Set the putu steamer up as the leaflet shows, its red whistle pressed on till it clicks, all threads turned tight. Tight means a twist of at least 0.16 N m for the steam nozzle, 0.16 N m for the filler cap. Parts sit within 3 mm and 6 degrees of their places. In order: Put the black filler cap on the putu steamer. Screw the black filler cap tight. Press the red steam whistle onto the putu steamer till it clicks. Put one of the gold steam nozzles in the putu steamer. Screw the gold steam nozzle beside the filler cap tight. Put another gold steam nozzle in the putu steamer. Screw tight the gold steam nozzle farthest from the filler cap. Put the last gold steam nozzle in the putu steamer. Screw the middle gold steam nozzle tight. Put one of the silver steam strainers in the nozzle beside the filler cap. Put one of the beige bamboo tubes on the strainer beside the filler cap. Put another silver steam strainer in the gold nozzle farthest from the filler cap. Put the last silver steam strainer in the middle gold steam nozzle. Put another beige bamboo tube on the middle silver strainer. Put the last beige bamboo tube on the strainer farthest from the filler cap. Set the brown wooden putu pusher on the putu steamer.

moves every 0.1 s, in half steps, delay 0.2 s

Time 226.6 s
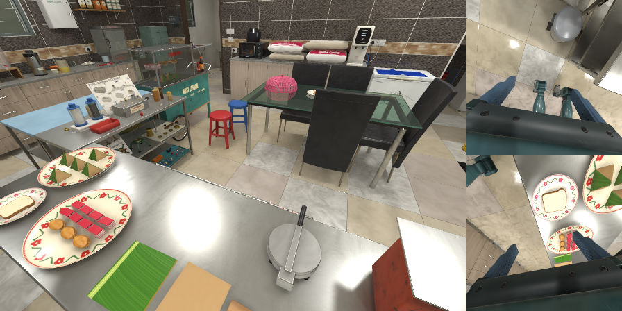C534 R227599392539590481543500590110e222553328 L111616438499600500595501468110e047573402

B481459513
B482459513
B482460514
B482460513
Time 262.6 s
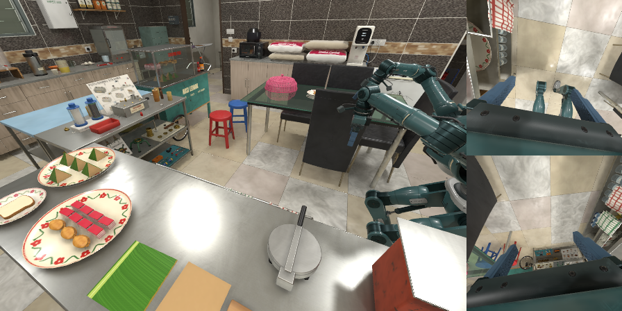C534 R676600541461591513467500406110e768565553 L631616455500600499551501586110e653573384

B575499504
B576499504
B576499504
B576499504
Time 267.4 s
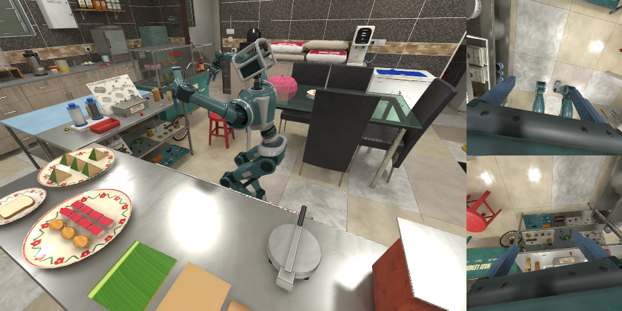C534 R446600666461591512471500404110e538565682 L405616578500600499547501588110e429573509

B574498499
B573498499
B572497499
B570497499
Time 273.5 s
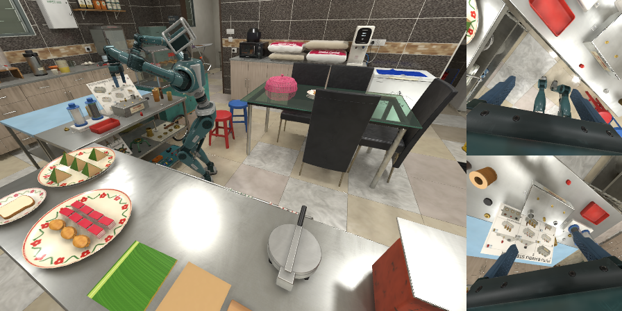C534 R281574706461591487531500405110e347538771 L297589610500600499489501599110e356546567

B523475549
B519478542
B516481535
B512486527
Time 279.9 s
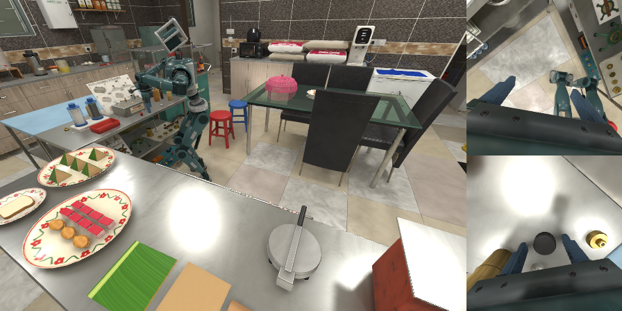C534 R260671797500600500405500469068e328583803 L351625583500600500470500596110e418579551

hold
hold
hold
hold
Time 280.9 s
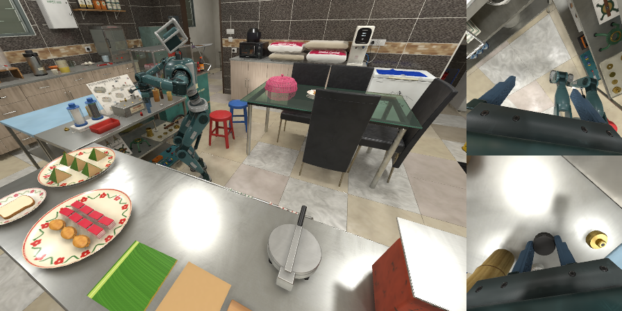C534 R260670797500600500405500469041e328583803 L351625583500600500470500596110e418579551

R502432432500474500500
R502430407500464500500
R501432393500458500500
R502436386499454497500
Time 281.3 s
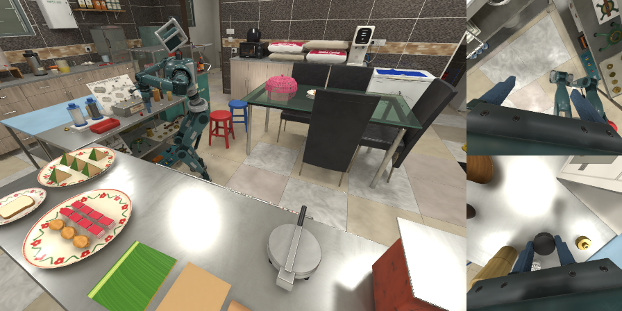C534 R260658787499600500410500456041e331582805 L351625583500600500470500596110e418579551

R503436385499454497500
R502438386498456499500
R499438384500454500500
R488448383500454500500
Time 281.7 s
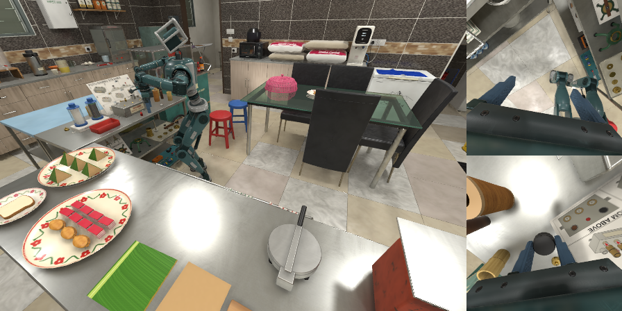C534 R261644763500600500429500429041e324579801 L351625583500600500470500596110e418579551

R473462381500454500500
R459480381498454499500
R447492383498454499500e423474408
R441498384500454500500
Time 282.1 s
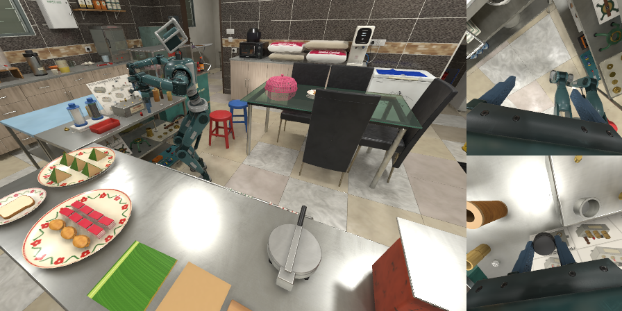C534 R258634738500600501457500410041e309573788 L351625583500600500470500596110e418579551

R439498383501456503500
R441500384499456502500
R440500386499456502500
R440500386501456503500
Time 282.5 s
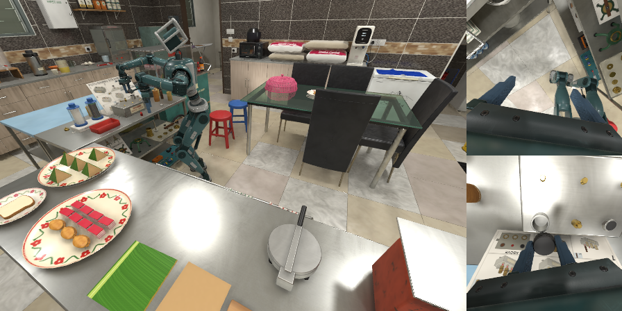C534 R245634713500600500490500401041e295571764 L351625583500600500470500596110e418579551

R439500388501456503500
R448504402502458501500
R455510417502464501500
R465518439499470502500
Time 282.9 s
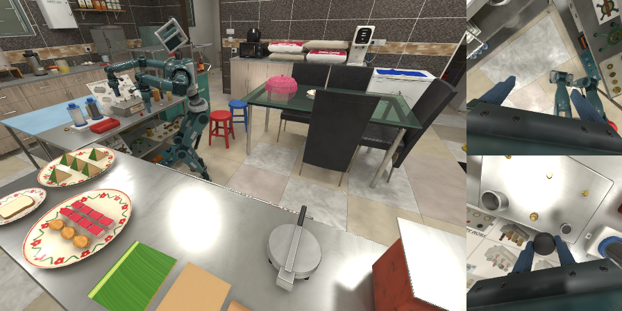C534 R233634689501600500523500403041e288574735 L351625583500600500470500596110e418579551

R481528469499476502500
R491530492501484503500
hold
hold
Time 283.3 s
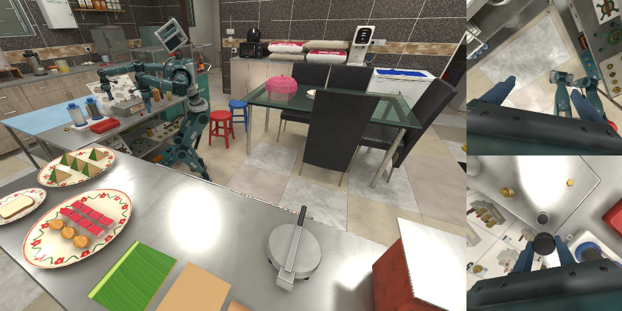C534 R228639677500600500542500409041e290580720 L351625583500600500470500596110e418579551

R499500502
hold
hold
R514504503
R530510508
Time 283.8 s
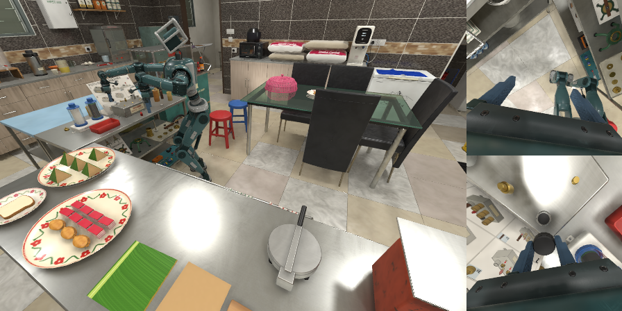C534 R228640678500600500544500410041e290580720 L351625583500600500470500596110e418579551

R541514514
R545518514
R534518510
R517518503
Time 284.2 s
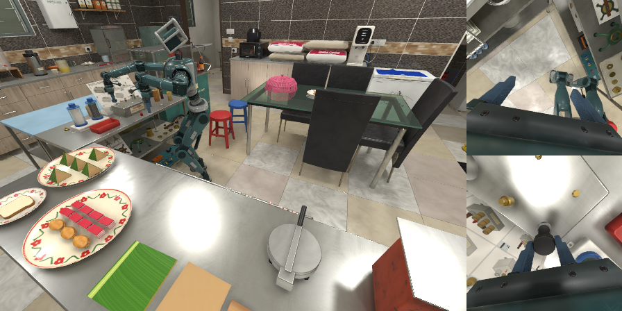C534 R235643680499600501544501410041e288578733 L351625583500600500470500596110e418579551

R504518500
R500518500
hold
R500506500
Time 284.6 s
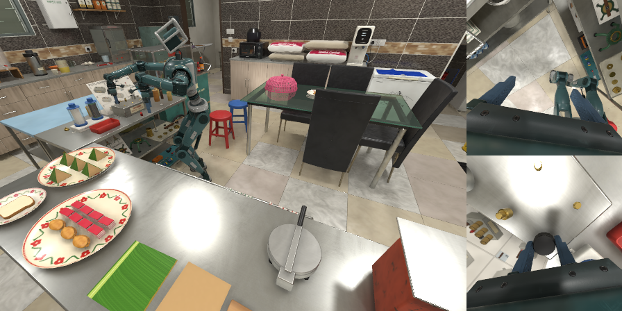C534 R237646680500600500544500410041e288580735 L351625583500600500470500596110e418579551

hold
hold
R500506500500550500500e500494496
R500506500498600499500
R500506500497620501500
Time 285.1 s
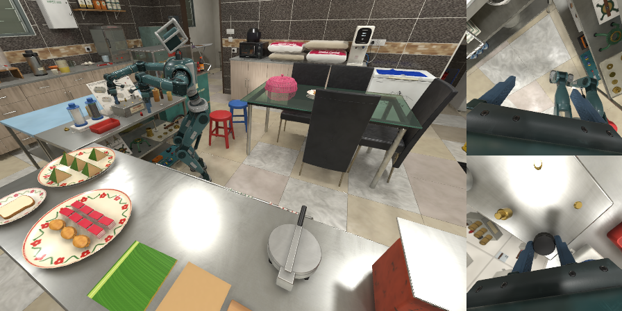C534 R237646680500600500531500405041e288579734 L351625583500600500470500596110e418579551

R500506500497622501500
R500506500497622501500
R500506500497624501500
R498506499496624503500e499490497
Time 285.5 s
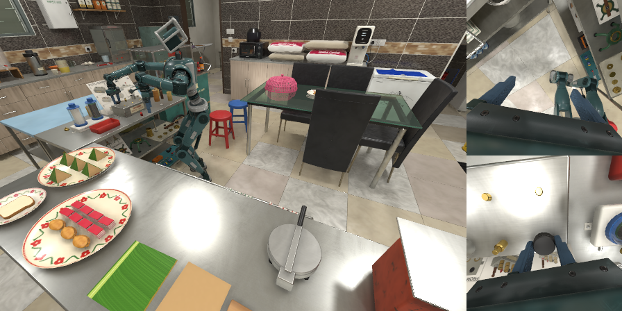C534 R237646681500600501447501415041e288578734 L351625583500600500470500596110e418579551

R498506499496624503500
R498506499498622503500
R498506499498622503500
R498504499498624503500
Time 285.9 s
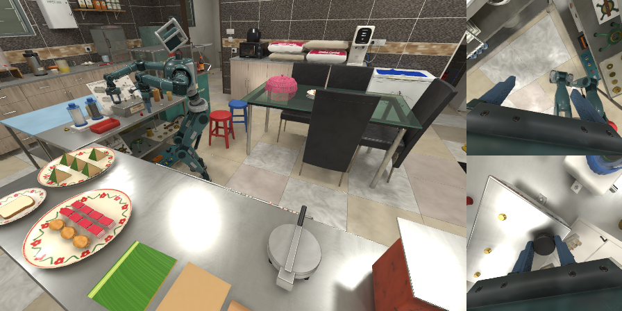C534 R237646681501600501401501489041e288577733 L351625583500600500470500596110e418579551

R498504499498624503500
R498504499498624503500
R498504499498624503500e501486498
R497504501500624504500
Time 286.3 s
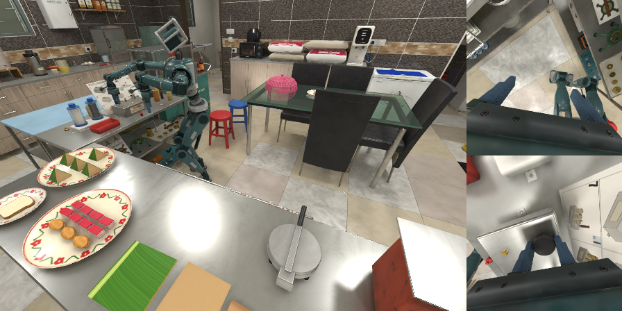C534 R238647681501600500429501571041e288576733 L351625583500600500470500596110e418579551

R497504501501622503500
R497504501499622502500
R496504500499624502500
R497504501499624502500
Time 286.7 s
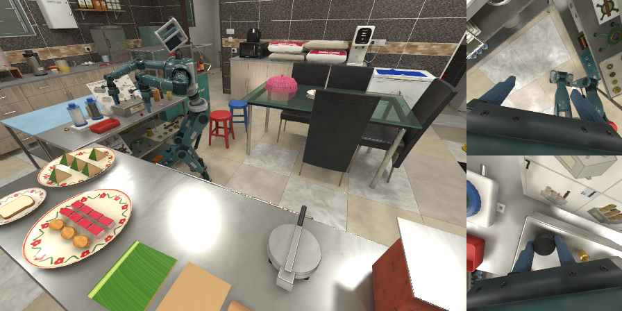C534 R238647680501600500511500599041e289573732 L351625583500600500470500596110e418579551

R497504501499624502500
R497504501499622502500e504486493
R497504501498622503500e501494498
R497504501498622503500
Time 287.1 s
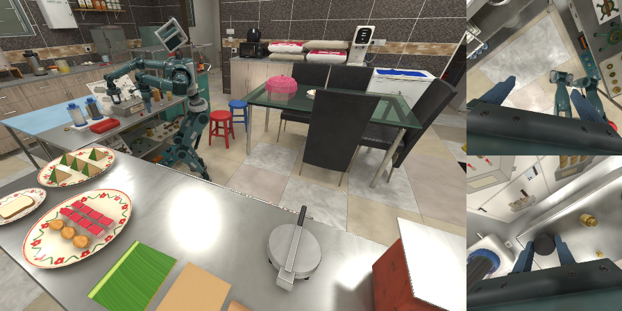C534 R238647680501600500585499552041e289571731 L351625583500600500470500596110e418579551

R497502501498614503500
R497502501498574503500
R497502501499528502500
hold
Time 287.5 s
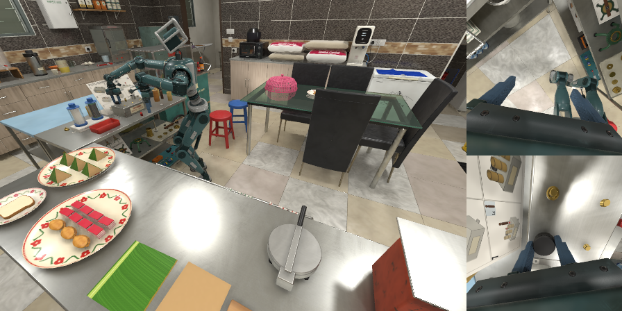C534 R238647680501600500598499480041e289571730 L351625583500600500470500596110e418579551

hold
R497502501501500503510
hold
hold
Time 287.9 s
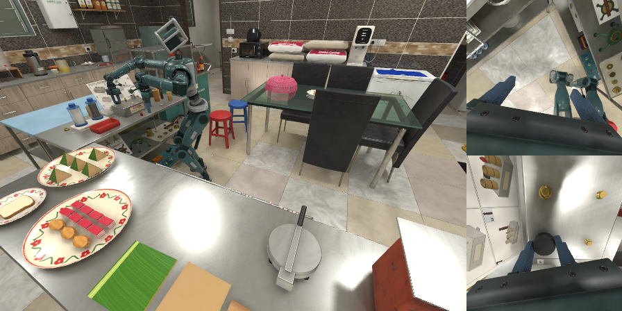C534 R237647680501600500597499477043e289571730 L351625583500600500470500596110e418579551

hold
R500500500500492500500
R500500500500452500500
R500498500501412498500
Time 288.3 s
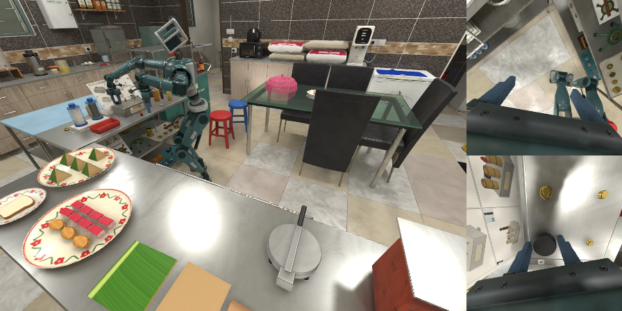C534 R237647680500600500598500480051e289571730 L351625583500600500470500596110e418579551

R500498500501392498500
R500500500501388498500
R500502500502386501500
R500500500502388501500
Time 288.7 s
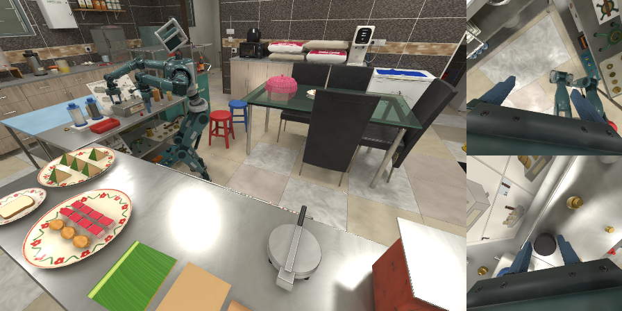C534 R237647680500600500587500550051e289573732 L351625583500600500470500596110e418579551

R500500500503388499500
R500500500501388498500
R500502500501386498500
R500500500503386499500
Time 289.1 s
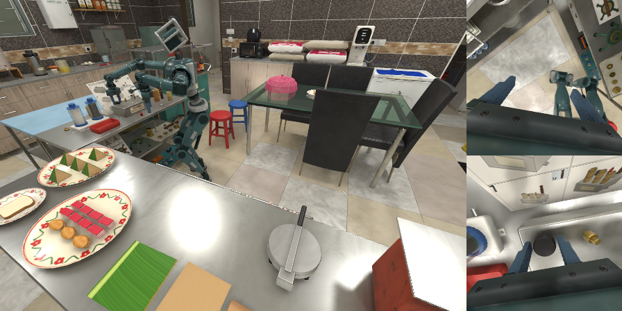C534 R237647680500600500522500598051e288575733 L351625583500600500470500596110e418579551

R501500498503388499500
R501500498501388498500
R500500500501386498500
R499500502500388500500e498502503
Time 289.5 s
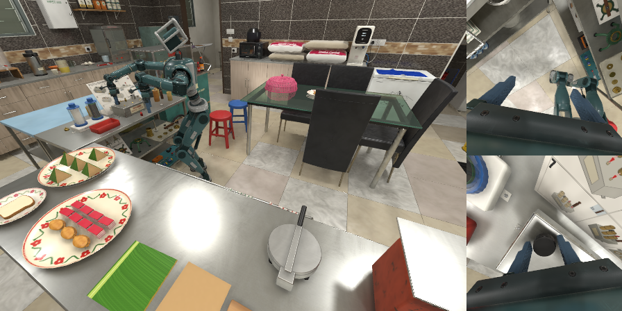C534 R237647680500600500443500582051e288577733 L351625583500600500470500596110e418579551

R500502500500388500500
R500500500503386499500
R502502501503388499500
R500500500501388498500
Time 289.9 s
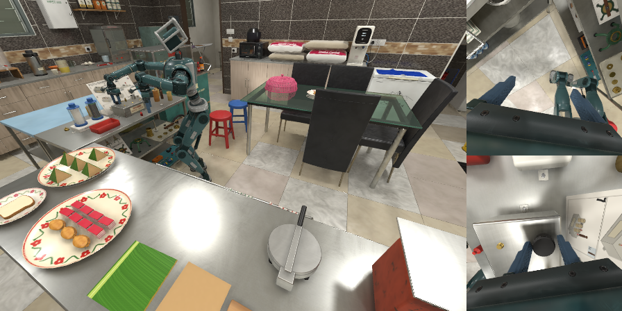C534 R237647681500600500401500513051e288578734 L351625583500600500470500596110e418579551

R500500500501388498500
R500500500501386498500
R500500500503386499500
R500500500502396501479
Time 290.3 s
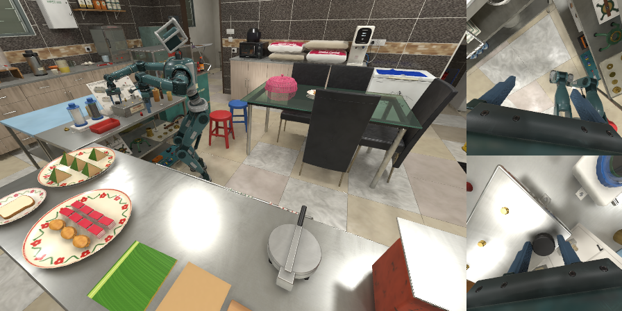C534 R237647680500600500424500435051e288579734 L351625583500600500470500596110e418579551

R501500498500434500500
hold
R500500500500496500500
R498500499500508500500
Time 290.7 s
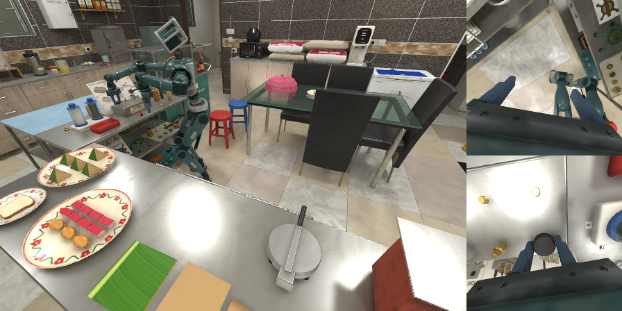C534 R237647681500600500465500406041e288580735 L351625583500600500470500596110e418579551

R498500499500550500500e502494497
R498500499499596502500
R498500499497618501500
R498500499497622501500
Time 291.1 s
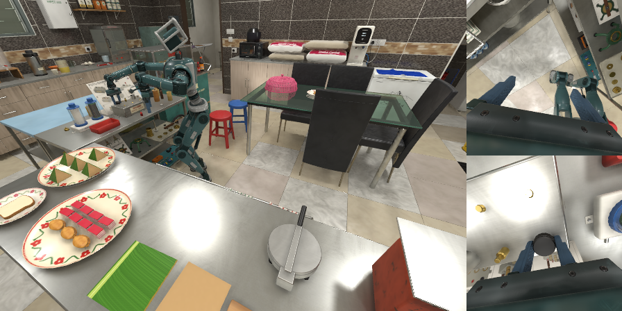C534 R237647681500600500435500424041e288579734 L351625583500600500470500596110e418579551

R498500499498622503500e501488498
R498500499498622503500
R498500499498622503500
R498500499498622503500
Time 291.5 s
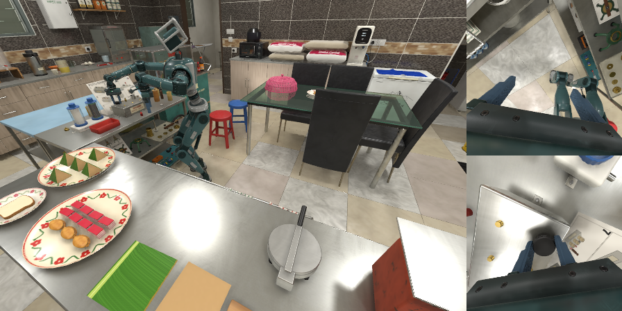C534 R237647681501600501400501504041e288578733 L351625583500600500470500596110e418579551

R498500499498622503500
R498500499500622504500
R497500501500622504500e501486498
R497500501500622504500
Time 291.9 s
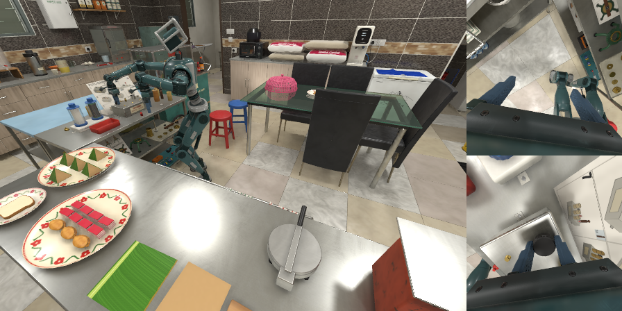C534 R237647680502600500440501580041e288577733 L351625583500600500470500596110e418579551

R497500501500622504500
R497500501501622503500
R497500501499624502500
R497500501498622503500
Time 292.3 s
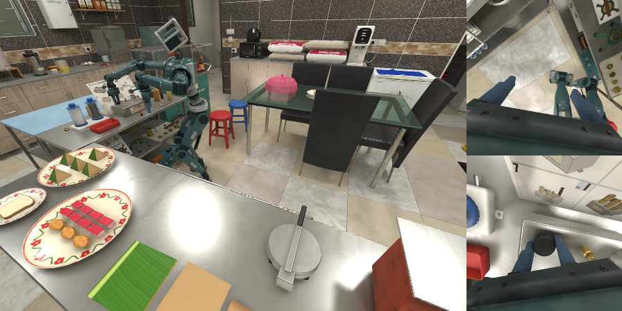C534 R238648680501600500526500597041e288575732 L351625583500600500470500596110e418579551

R497500501498622503500
R497500501498624503500e501484494
R497500501498622503500
R497498501498622503500
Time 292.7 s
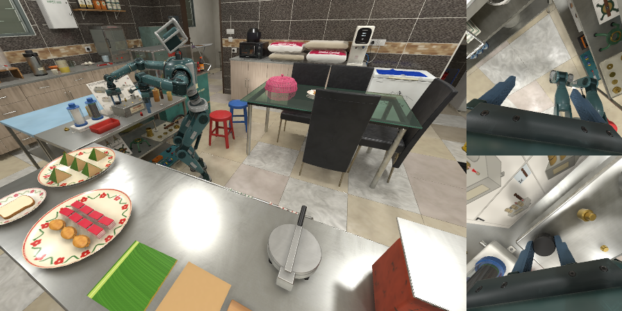C534 R238648680501600500592499540041e289573731 L351625583500600500470500596110e418579551

R497498501500622504500
R497498501500614504510
R497498501500572504500
R498498499500528504500
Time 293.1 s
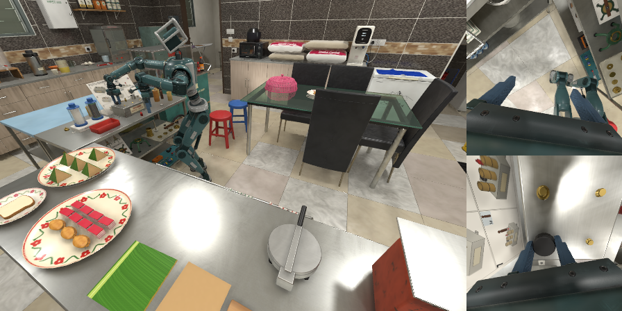C534 R237648681502600500589498455043e289571730 L351625583500600500470500596110e418579551

R500502500
R500502500500490500500
R500500500500448500500
R500500500502404501500
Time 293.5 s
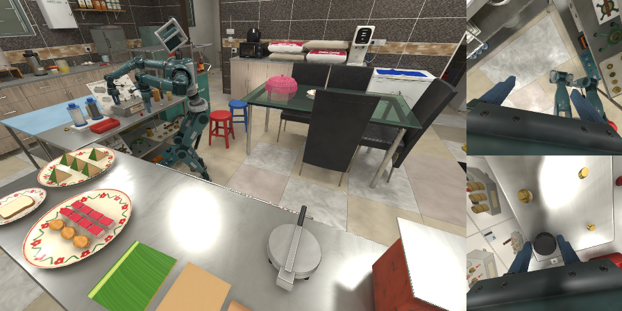C534 R237648681500600500584500446051e289571730 L351625583500600500470500596110e418579551

R500502500503382499500
R500502500503380499500
R500500500503378499500
R502500501503378499500
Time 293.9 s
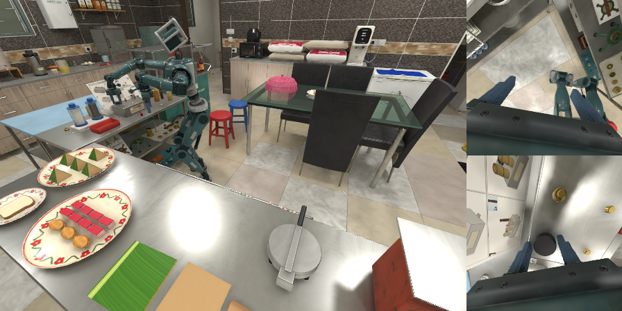C534 R237648680500600500598500521051e289573732 L351625583500600500470500596110e418579551

R502500501501378498500
R501500498501378498500e501502503
R498500499503378499500
R498500499503378499500
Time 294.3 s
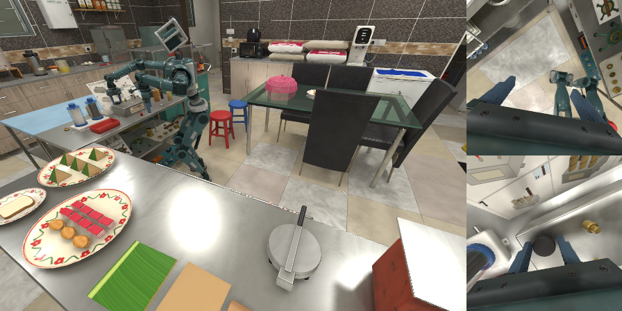C534 R237648681500600500544500590051e288575733 L351625583500600500470500596110e418579551

R500500500501378498500
R502502501501378498500
R500502500500378500500
R501500498500380500500
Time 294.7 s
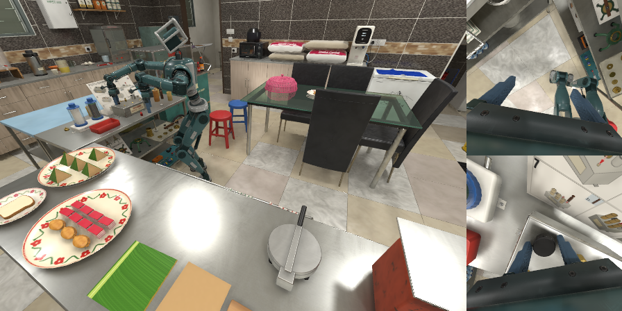C534 R237648681500600500457500590051e288576733 L351625583500600500470500596110e418579551

R500500500503380499500
R500500500503378499500
R500500500503376499500
R500500500501376498500
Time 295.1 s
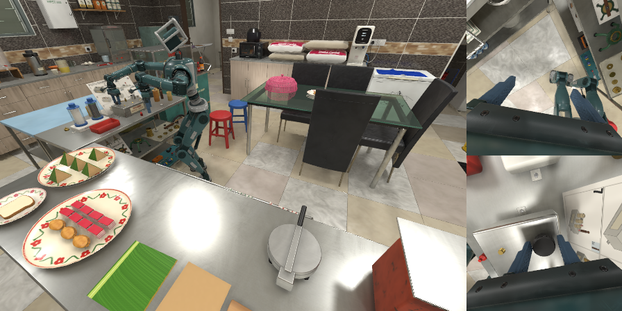C534 R237648680500600500403500524051e288578734 L351625583500600500470500596110e418579551

R500500500501378498500e500502500
R500500500501380498500
R500500500503378499500
R500500500503386499500
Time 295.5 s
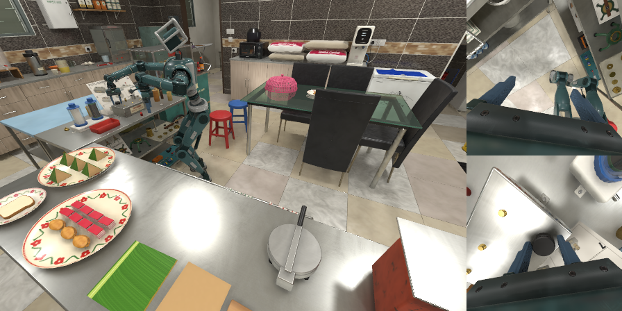C534 R237648680500600500421500438051e288579734 L351625583500600500470500596110e418579551

R500500500500428500500
R500500500500472500500
hold
hold
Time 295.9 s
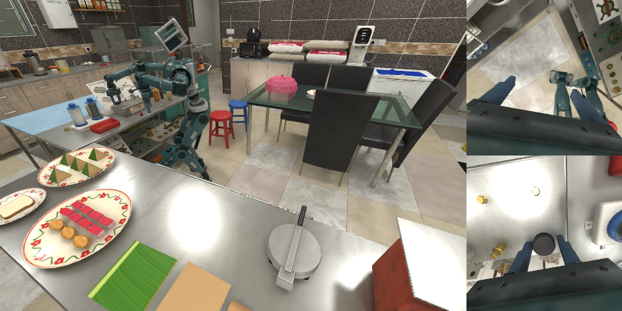C534 R237648681500600500465500406051e288580735 L351625583500600500470500596110e418579551

R500500500500502500479
hold
hold
hold
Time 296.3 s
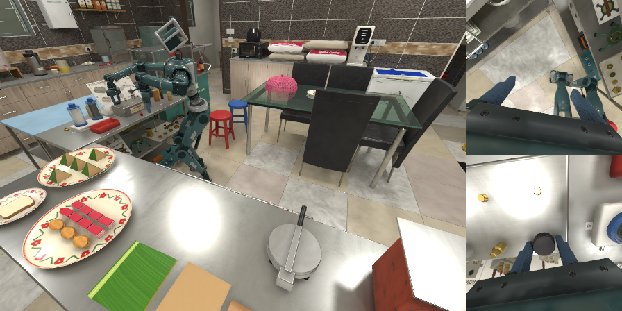C534 R237648681500600500465500406041e288580734 L351625583500600500470500596110e418579551

R501500498500508500500
R501500498498550499500
R500500500497594501500
R500500500497618501500e499490497
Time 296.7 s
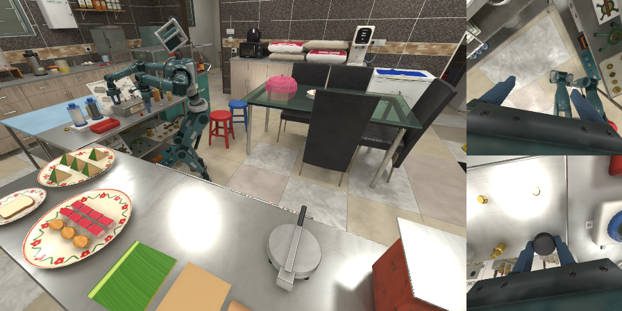C534 R237648681500600500452500413040e288580734 L351625583500600500470500596110e418579551

R501500498497622501500
R499500497496622503500
R499500497498622503500
R498500499497624505500
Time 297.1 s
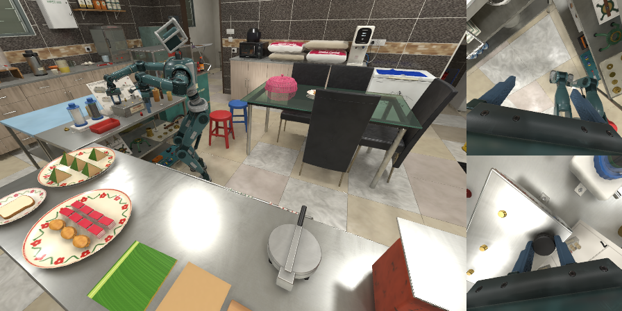C534 R237648681501600501402501481040e288579733 L351625583500600500470500596110e418579551

R498500499497622505500
R497500498497622505500
R497500498500622504500e502486497
R497500498500622504500
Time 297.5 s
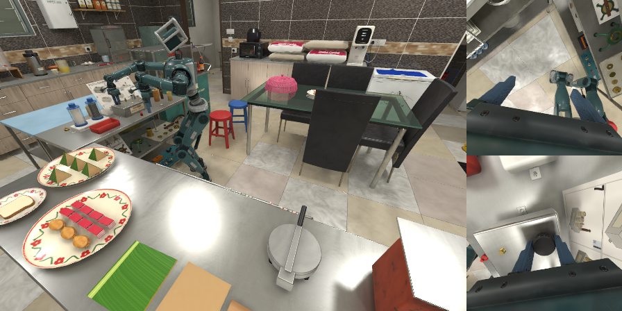C534 R238648681502600500424501565040e288578733 L351625583500600500470500596110e418579551

R497500498500622504500
R496500500500622504500
R496500500500622504500
R496500500500622504500
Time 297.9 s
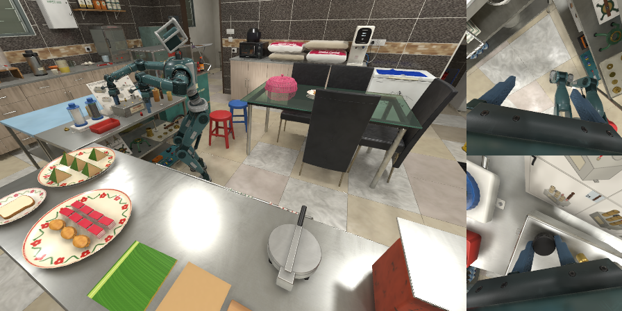C534 R238648680501600499504501600040e288576733 L351625583500600500470500596110e418579551

R496500500501622503500
R496500500499622502500e504484493
R496500503498622503500
R496500503500622504500
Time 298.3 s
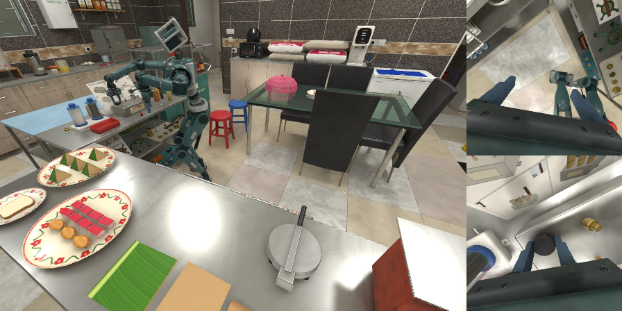C534 R238648680501600500580499559040e289574732 L351625583500600500470500596110e418579551

R496500503500622504500 L500500500
R496500503500622504500
R496500503500614504510
R497500501500572504500
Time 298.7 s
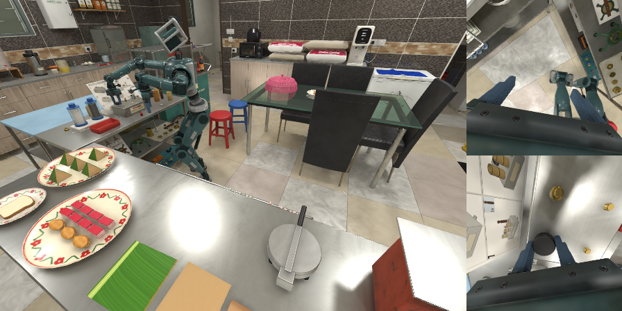C534 R238648680502600500597499474040e289572730 L351625583500600500470500596110e418579551

R499498502500528504500
R500500500
R500500500500492500500
R500500500501450498500
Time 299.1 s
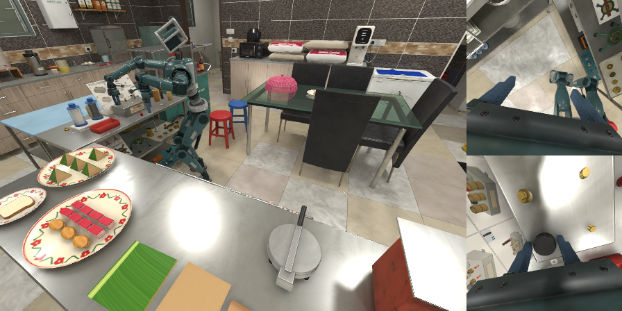C534 R237648681500600500583500444050e289571730 L351625583500600500470500596110e418579551

R500500500503404499500
R500502500502382501500
R501502498501378498500
R500500500501378498500
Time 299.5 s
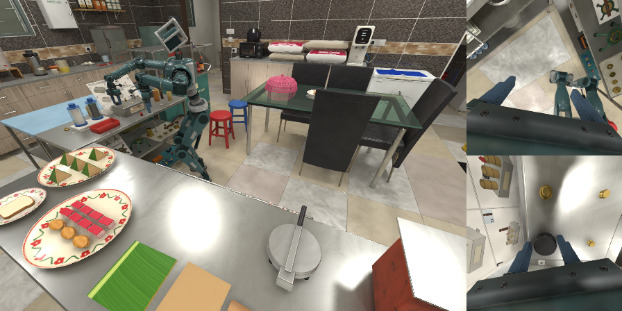C534 R237648681500600500600500499050e289573731 L351625583500600500470500596110e418579551

R500500500503378499500
R500500500503378499500
R500500500501378498500
R500500500501378498500
